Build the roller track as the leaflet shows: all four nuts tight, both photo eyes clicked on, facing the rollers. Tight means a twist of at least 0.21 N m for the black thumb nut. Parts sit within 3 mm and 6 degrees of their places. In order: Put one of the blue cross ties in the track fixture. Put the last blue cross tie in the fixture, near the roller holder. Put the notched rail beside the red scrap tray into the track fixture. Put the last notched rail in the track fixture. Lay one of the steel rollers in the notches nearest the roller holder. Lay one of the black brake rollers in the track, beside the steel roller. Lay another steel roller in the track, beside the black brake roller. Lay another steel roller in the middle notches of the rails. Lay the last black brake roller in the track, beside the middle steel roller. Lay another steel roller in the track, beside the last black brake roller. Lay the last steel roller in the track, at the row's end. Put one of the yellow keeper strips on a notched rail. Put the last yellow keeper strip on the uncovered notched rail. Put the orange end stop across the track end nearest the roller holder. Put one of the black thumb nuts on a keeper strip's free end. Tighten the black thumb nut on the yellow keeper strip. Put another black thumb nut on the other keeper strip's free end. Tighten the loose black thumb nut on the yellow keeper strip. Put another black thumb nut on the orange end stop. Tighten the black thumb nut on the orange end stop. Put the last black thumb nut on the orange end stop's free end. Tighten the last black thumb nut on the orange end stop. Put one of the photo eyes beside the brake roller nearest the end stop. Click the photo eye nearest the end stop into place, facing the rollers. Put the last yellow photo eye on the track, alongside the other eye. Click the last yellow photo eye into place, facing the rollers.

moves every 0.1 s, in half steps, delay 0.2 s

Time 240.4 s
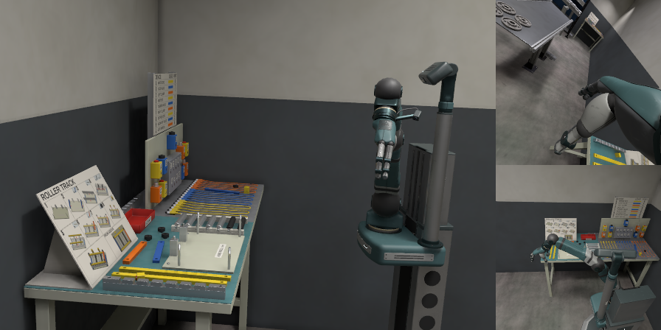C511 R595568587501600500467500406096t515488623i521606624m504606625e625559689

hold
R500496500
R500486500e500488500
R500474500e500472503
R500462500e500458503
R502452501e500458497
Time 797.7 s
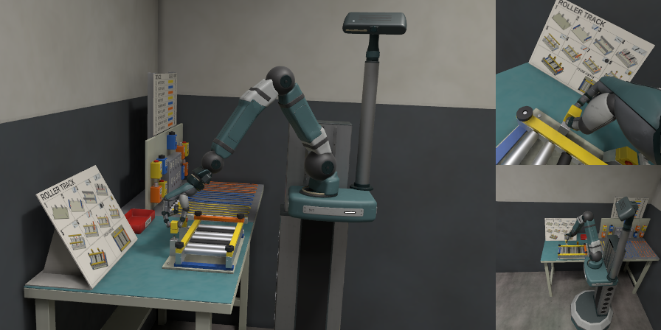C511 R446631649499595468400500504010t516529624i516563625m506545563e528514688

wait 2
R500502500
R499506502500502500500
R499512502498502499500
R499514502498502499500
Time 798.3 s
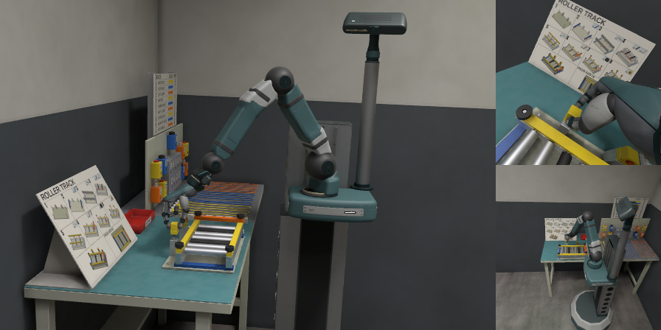C511 R446632649499595468400500504010t516529624i516563625m506545563e528515688

R500514500
R500512500
R500510500
R500506500
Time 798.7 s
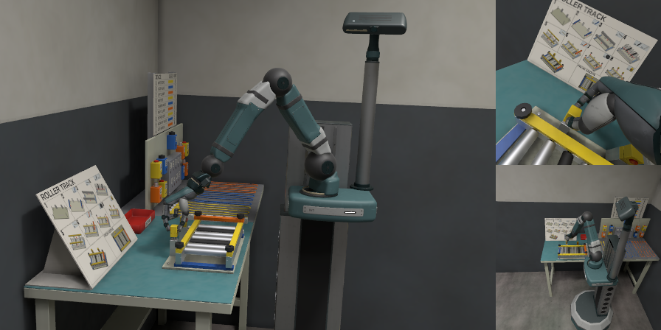C511 R446634649499595468400501505010t516529624i516563625m506545563e526516687

hold
hold
hold
R500500500502498501500t501516496
R500500500504494501500
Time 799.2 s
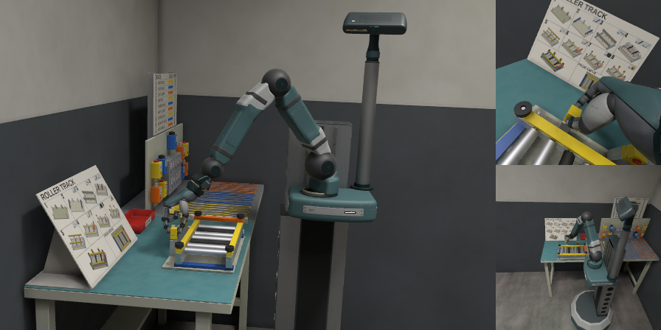C511 R446636649499595468400501505010t516529624i516563625m506545563e525517687

R498500499509488502500
R500500497513484503500
R500500497515482504500
R500498497515480504500
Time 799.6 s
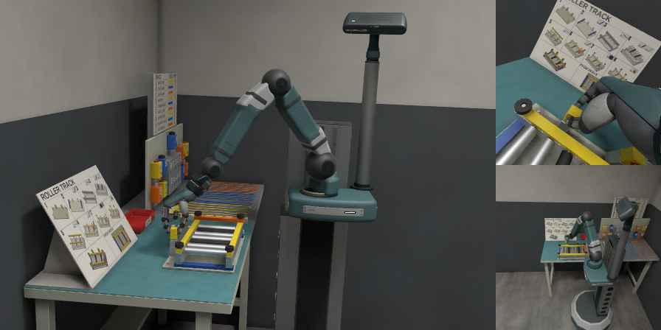C511 R446636649500596472400499499010t516529624i516563625m506545563e525517687

R500498497516482503500
R500498497514482501500
R500500497513482503500
R500500497515480504500
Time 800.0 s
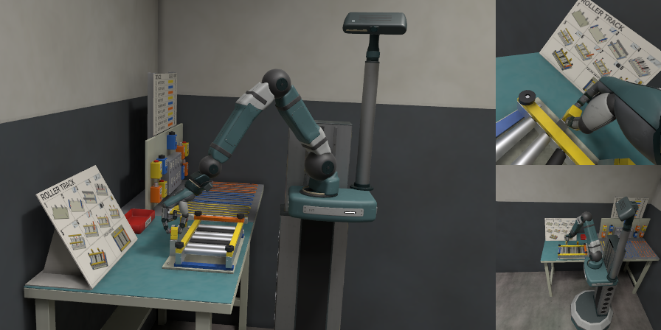C511 R446636649501598482401498486010t517529624i516563625m506545563e525517686

R498500499515480504500
R498500499515480504500
R500500497513480503500
R500500497513480503500
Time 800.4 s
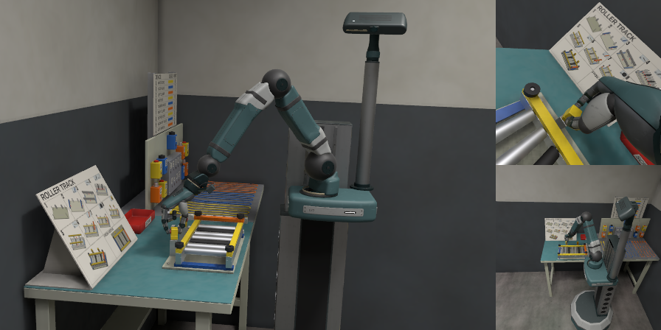C511 R446636649500600492404498472010t517529624i516563625m506545563e525517686

R500500500515480504500t499516495
R500500500513480506500
R501500498513480506500
R501500498512480507500
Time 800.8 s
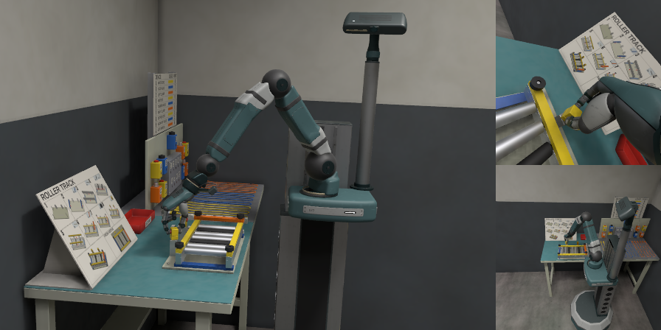C511 R446636649498600502409499459010t517529624i516563625m506545563e525517685

R501498498511480509500
R501500498511480509500
R501500498511480509500
R503500500512482510500
